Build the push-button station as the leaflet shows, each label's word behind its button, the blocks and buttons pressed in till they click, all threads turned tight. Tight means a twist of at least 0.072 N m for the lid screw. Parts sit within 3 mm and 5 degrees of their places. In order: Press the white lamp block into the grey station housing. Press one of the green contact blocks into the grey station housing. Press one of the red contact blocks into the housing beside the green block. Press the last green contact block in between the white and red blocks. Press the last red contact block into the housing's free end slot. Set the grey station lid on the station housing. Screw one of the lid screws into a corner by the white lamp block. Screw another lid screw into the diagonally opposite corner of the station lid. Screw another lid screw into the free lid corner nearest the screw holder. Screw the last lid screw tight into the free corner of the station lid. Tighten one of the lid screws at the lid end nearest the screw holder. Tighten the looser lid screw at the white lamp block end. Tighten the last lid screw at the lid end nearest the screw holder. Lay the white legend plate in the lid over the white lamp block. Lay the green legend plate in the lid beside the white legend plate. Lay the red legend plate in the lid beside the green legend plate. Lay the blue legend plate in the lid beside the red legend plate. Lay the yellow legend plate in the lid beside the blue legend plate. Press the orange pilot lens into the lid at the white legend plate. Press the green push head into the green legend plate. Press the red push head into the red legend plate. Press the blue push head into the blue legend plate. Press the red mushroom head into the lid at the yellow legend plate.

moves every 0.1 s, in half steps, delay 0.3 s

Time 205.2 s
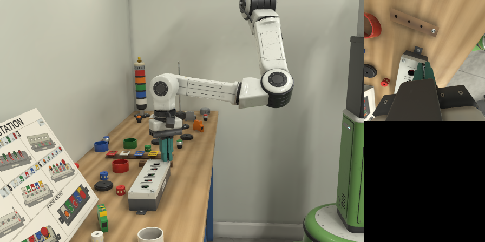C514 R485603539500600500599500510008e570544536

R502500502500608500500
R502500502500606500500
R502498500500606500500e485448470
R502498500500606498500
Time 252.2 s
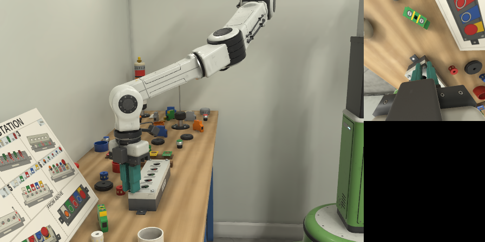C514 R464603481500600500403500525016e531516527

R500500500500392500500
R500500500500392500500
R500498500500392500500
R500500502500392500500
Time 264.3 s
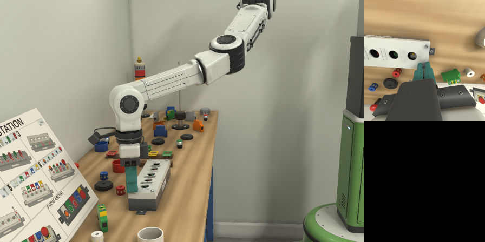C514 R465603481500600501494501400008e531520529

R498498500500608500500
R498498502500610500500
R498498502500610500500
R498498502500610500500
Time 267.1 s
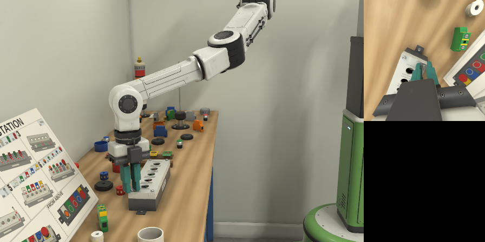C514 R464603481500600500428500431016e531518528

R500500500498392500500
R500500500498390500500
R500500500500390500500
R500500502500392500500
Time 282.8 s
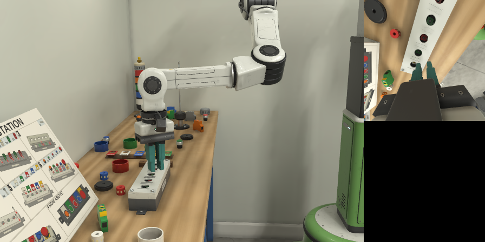C514 R479594493500600500580500560015e559529526

R497508464500422500500
R497514464500446500500
R497520462498468500500
R497522474498486500500
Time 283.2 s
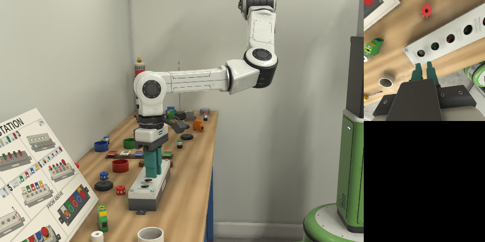C514 R478596484500600501522499598015e552531528

R498522490
R500518498
R500512500
R500506500
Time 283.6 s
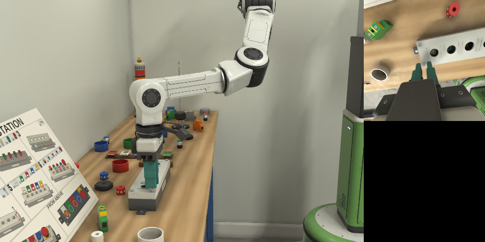C514 R478601480500600500512500599015e547530529

R500504500500500500485
hold
hold
hold
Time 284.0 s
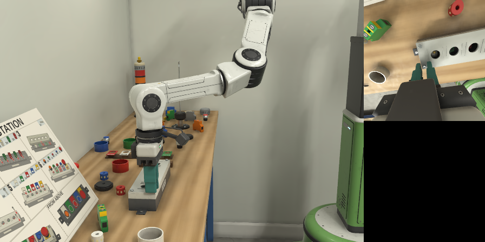C514 R478603479500600500512500599015e546530529

hold
hold
hold
hold
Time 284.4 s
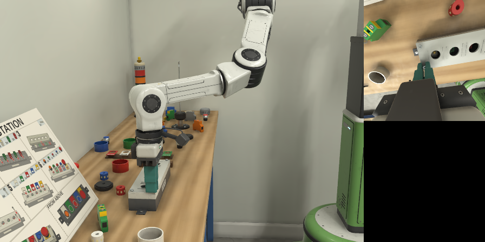C514 R478603479500600500512500599007e546530529

R500500500500546500500
R500500500500592500500
R500500500500608500500
R500500500500610500500
R500500500500610500500
R500500500500610500500
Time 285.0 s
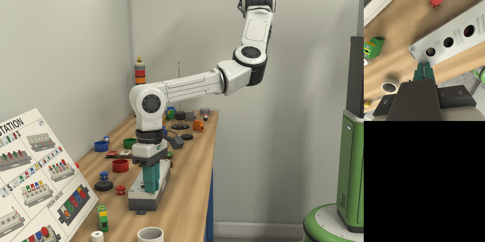C514 R478603480500600500562500579007e547528528

R500500500500610500500
R500500500500610500500
R500500500500610500500
R500500500500610500500
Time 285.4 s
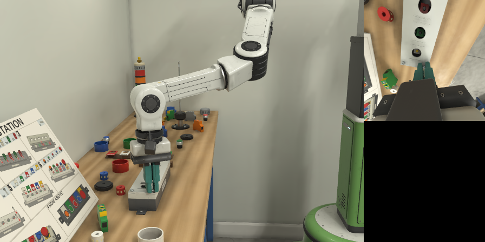C514 R478603480500600500600500508007e548524525

R498500500500610500500
R498498500500610502500
R498498500500612502500
R498498500500612500500
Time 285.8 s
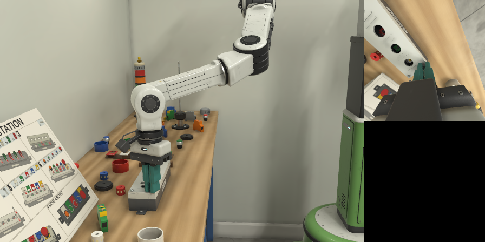C514 R478603480500600500573500432007e548520523

R498498500500610500500
R498498500500610500500
R498498500500610502500
R498498500500612500500
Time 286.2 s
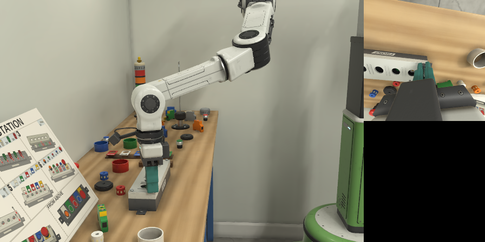C514 R478603479500600500489500401007e548517522

R500498500500612500500
R500498500500612500500
R500498500500610500500e498494498
R500498500500610500500
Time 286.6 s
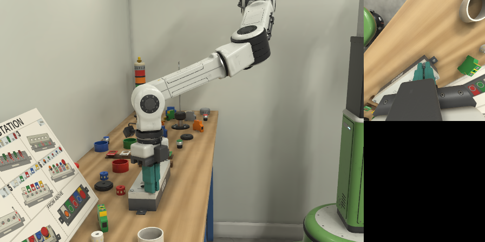C514 R478603480500600500426500433008e547514521

R500498500500612500500
R500498500500612500500
R498498500500612500500
R500498500500604500510
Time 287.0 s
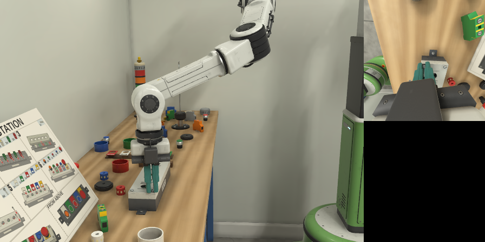C514 R478603479500600500400500509007e547512520

R500498500500572500509
R500498500500538500500
R500498500500516500500
hold
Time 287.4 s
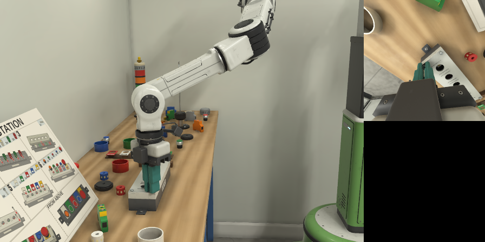C514 R478603479500600500432500573008e546510520

hold
hold
R500500500
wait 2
R500484504500492500500
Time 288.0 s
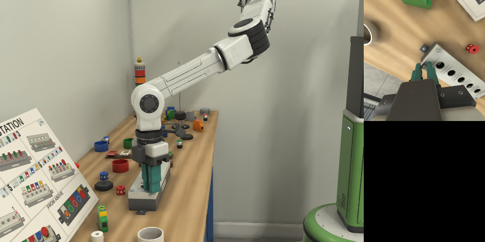C514 R478603479500600500435500576016e546510520

R500468508500482500500e518488492
R498464522500464500500e528488491
R495472540500446500500
R495480550500428500500
R495486554500416500500
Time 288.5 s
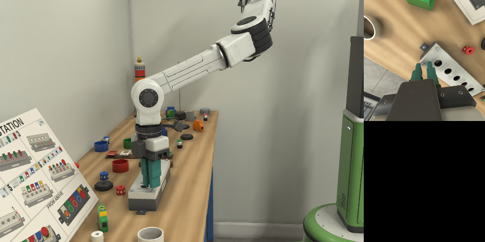C514 R478598482500600500425500566016e549508518

R495490554500410500500
R493494554500408500500
R495496550502408500500e516522506
R495498548502408500500e514528508
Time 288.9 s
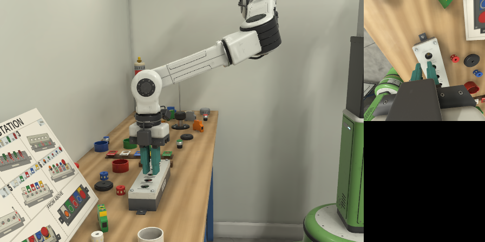C514 R476594495500600500400500504016e554507517

R495498546500408500500e512528508
R493498546500408500500
R495498546500408500500
R495500546500408500500
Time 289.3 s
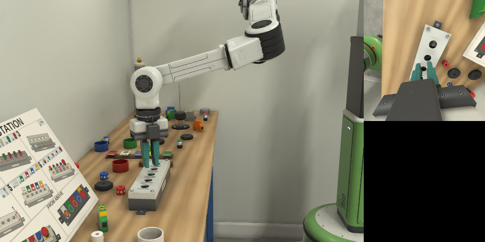C514 R475594504500600500416500446016e557512518

R495500548500406500500
R495500548500406500500e504544520
R495502550500408500500
R495504550500408500500
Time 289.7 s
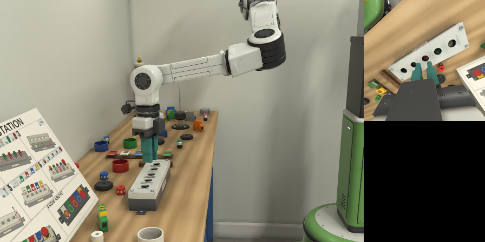C514 R474594514500600500470500405016e558519521

R493504554500410500500
R493504556500412500500
R493508558500418500500
R493510556500430500500e493552536
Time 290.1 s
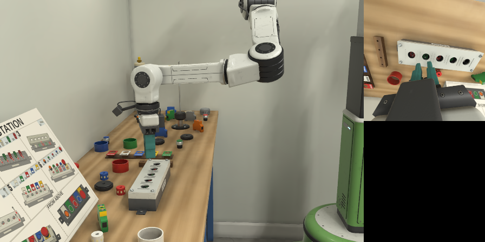C514 R473594525500600500537500407016e559529526

R495518552500454500500
R497524546500476500500
R497524528
R498524510
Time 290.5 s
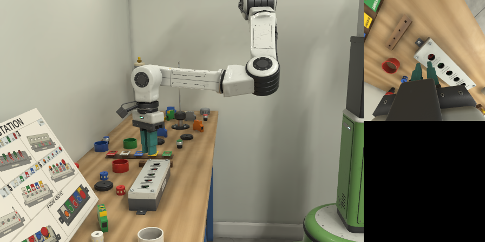C514 R472597537500600500577500436016e558539533

R500518500
R500510500500500500500
R500506500
R500506500500500500484
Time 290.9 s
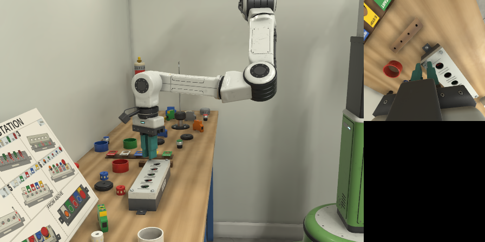C514 R471602541500600500580500439016e557542535

hold
hold
hold
hold
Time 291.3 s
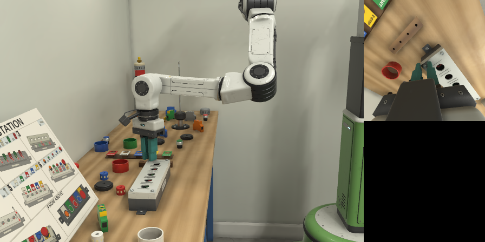C514 R471603541500600500580500439016e557542536

R500498502
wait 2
R500498502500542500500
R500498502500586500500
R500498502500602500500
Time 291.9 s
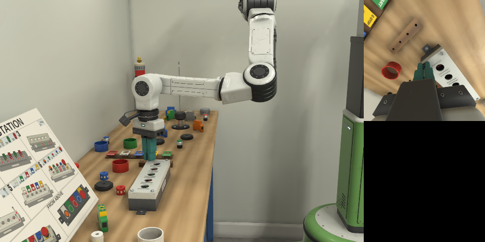C514 R471603541500600500580500440007e557542536

R500498502500602500500
R500498502500602500500e489456472
R500498502500602498500
R500498502500602498500
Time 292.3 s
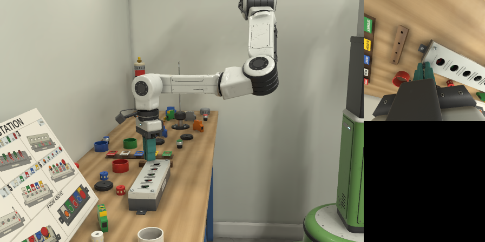C514 R471603541499600500532500405007e556532528

R500498500500602500500
R500498500502602500500e488460482
R500498500500602500500
R500498500500602500500
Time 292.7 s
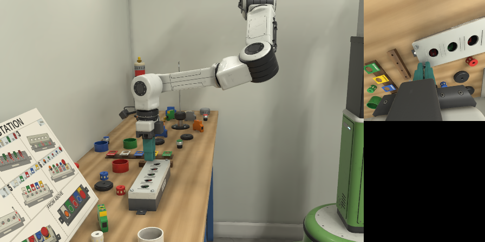C514 R471603541500600500448500414007e553522523

R500498500500604500500
R500498500500604500500e482462490
R500498500500602500500
R500498498500602500500
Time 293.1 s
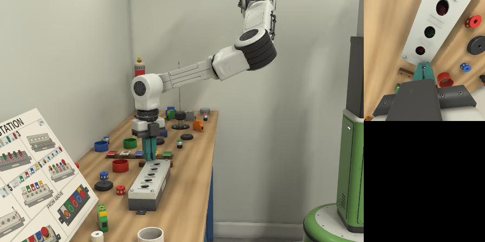C514 R471603541500600500406500465007e549513520

R500498498500604500500
R498498498500604500500
R498498500500604500500e478470498
R500498500500604500500
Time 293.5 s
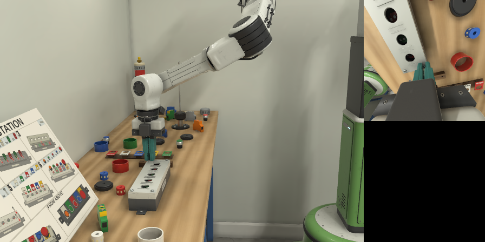C514 R472603541500600500408500540007e545505518

R500498502500602502500e488474498
R500498500500602500500e496494500
R500498500500598500510
R500498500500570500509
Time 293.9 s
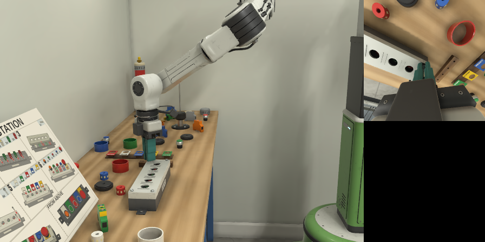C514 R471603541500600500462500593007e540498518

R502498500500536500500
R500498500500514500500
hold
hold
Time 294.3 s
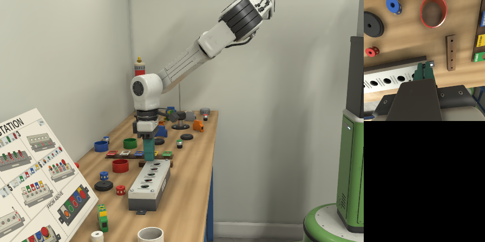C514 R471603541500600500520500598008e539496518

hold
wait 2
R500482502500492500540e520510496
R498466506500480500540e528520495
R490460518500460500540e516514498
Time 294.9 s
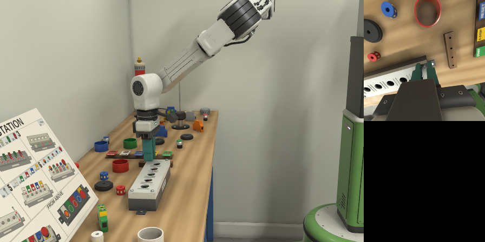C514 R471603541500600500524500597016e539496518

R483464530500440500540e498510502
R477472543500424500532e490516506
R475480547500412500500e480528512
R473488547500406500500e478532514
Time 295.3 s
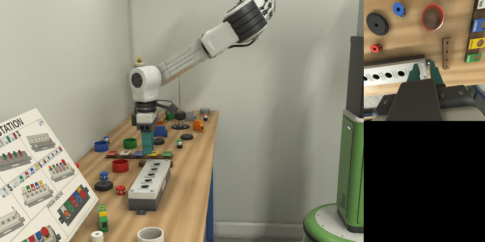C514 R469595545500600500488500599042e542499518

R475492545500404500500e478536516
R475492545500404500500e480540518
R475494543500404500500e474530519
R477498543500404500500e472524519
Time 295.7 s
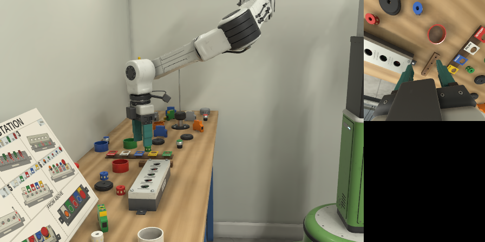C514 R463592555500600500426500568061e538505521

R477498541500404500500e476532521
R477498541500404500500e481542524
R477500543500402500500
R475500545500404500500
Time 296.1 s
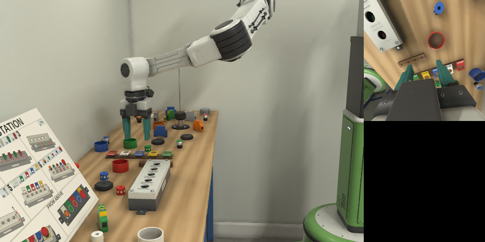C514 R459591564500600500401500511061e533512525

R475502545500404500500
R473504547500404500500e477548539
R473504549498406502500e477548543
R473506549498414500500e475542545
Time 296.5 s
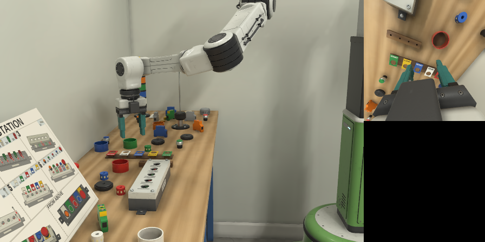C514 R453591573501600500418501443061e528521532

R473510549500424500500
R475516547500442500500
R479520540500462502500
R485522526500482502500
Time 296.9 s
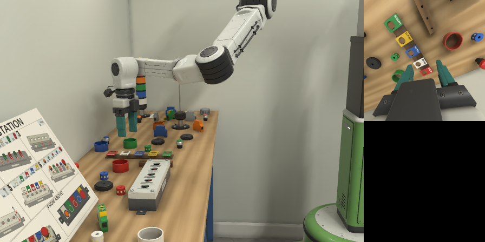C514 R447594585500600500475500403061e522531541

R490520514500494500500
R496512504
R500504502
hold
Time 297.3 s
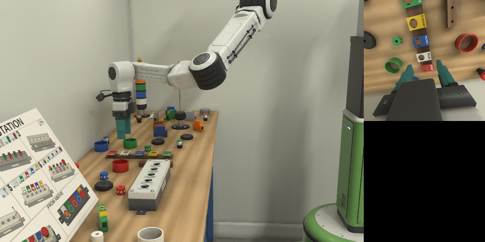C514 R444598590500600500487500401061e518534547

hold
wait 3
R500524500
R500546500
R502554502
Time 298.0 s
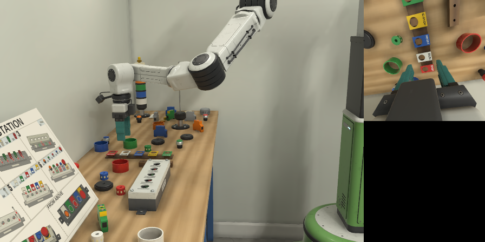C514 R444598590500600500487500401061e518534547

R502548500500498502500
R502538500
R500526500
R500514498
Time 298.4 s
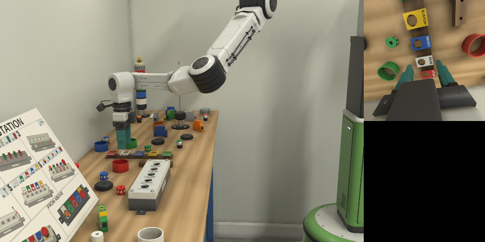C514 R444609590500600500488500401061e519538550

R500508500
R500504500
hold
hold
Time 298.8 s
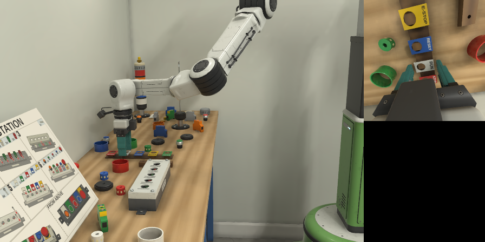C514 R444613590500600500488500401061e519539551

R500498500500500500487
hold
hold
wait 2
R500500500500500500497
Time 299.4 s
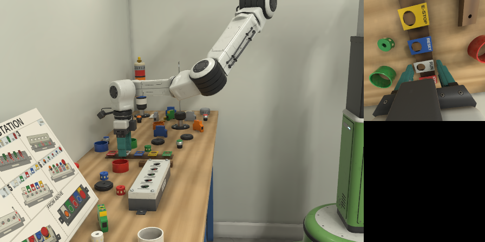C514 R444613590500600500488500401053e519539551

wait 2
R502480500
R502458500500502500500
R502436490500506500500
R505426476500512500500
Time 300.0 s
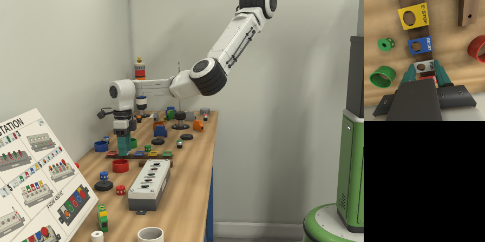C514 R444612590500600500488500401050e519539551

R515434444500526500500
R524450411500536500500e539464443
R528466393500544498500e549464441
R530478391500552498500
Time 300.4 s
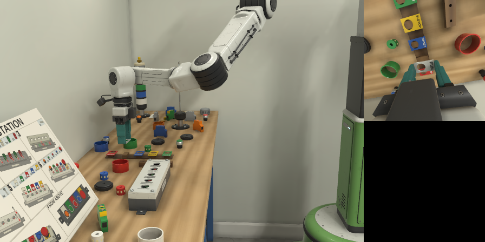C514 R445598584499600500477500403050e521532543

R530486389500556500500
R530490389500558500500
R530494391500560500500
R530496391500562500500
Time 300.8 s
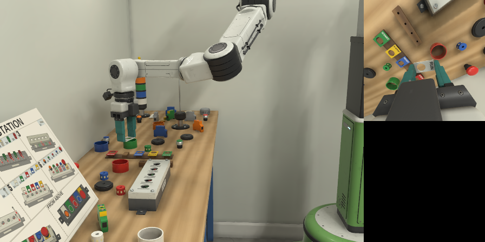C514 R452592557499600500439500421050e532523531

R530498389500562500500e537466473
R530500389498562500500e534468477
R530502389498560500500e528472481
R530502389500556500500e524478485
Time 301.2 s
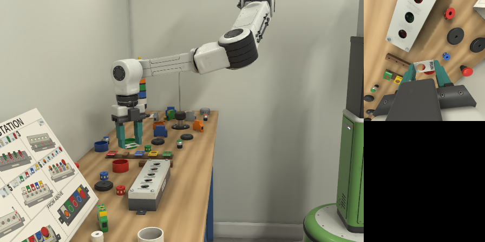C514 R458591536500600501413500451050e541515523

R530506389500552500500
R530508389500546500500
R528514397500536500500
R524518407498526500500
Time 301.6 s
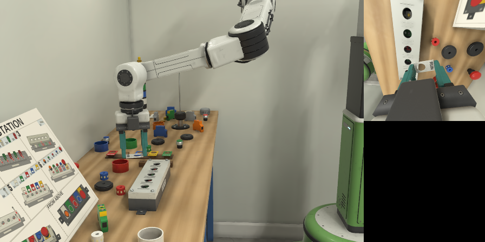C514 R464592512500600501400500491050e546509519

R518526430498516500500
R513532450
R507532474
R504526492
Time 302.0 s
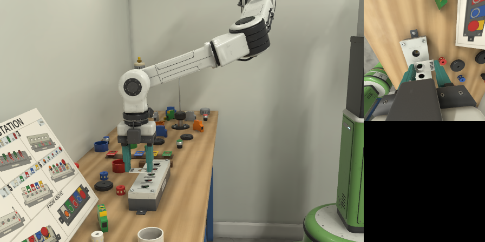C514 R469598491500600501401500512050e545509520

R500514500
hold
R500500500
hold
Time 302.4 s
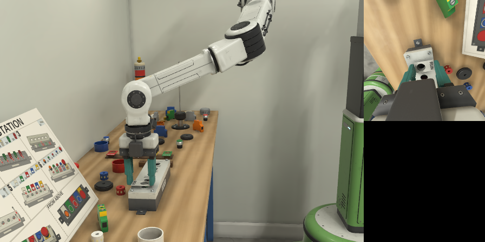C514 R470602489500600500401500512050e543512521

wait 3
R502502500
R502506502
R502506502500498500500
R500504502
R500502500
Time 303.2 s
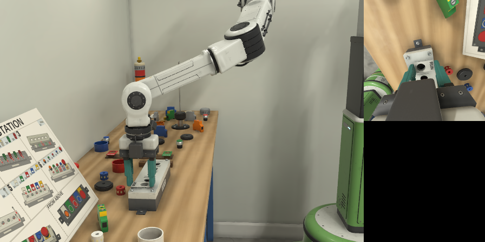C514 R470603489500600500401500512050e543512521

hold
hold
R500502500500500500507
hold
hold
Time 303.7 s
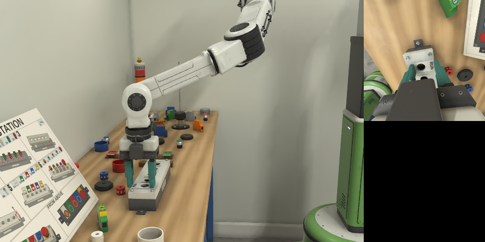C514 R470603489500600500401500511050e543512521

hold
hold
hold
R500482504500498500504
